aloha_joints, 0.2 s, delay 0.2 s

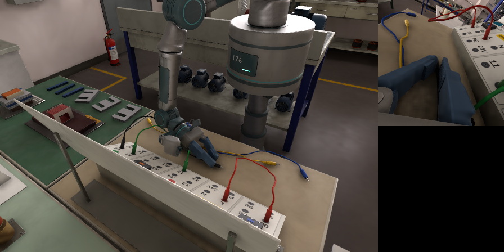R joints 4 94 77 77 72 2, 510 196 818, -10 94 -34, 98 14 12, 10. Torso joints 405. Camera 918 610 1418, -48 -64 -60, -78 62 -4
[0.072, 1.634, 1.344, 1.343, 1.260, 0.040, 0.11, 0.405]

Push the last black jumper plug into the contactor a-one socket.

[0.074, 1.544, 1.462, 1.340, 1.223, 0.044, 0.00, 0.405]
